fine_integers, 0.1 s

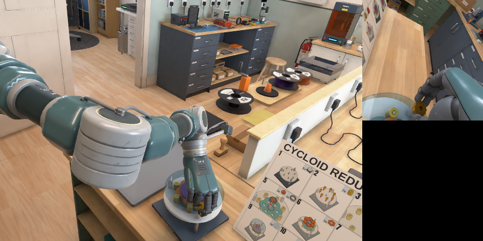R 382 -513 123, 0 0 -100, -42 -91 0, 18, tips 13 29 124, 24 61 125, 6 62 125, -10 40 59, -21 40 54. Base. Camera -46 -775 659, 65 56 -51, 70 -70 12
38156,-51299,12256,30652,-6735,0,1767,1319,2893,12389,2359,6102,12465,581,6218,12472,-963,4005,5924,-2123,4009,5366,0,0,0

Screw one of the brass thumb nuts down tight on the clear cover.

38211,-51516,12365,27974,-14354,2,277,1729,4852,11786,2223,5290,12187,559,5436,12110,-968,4061,5750,-2099,4058,5238,3,-1,0
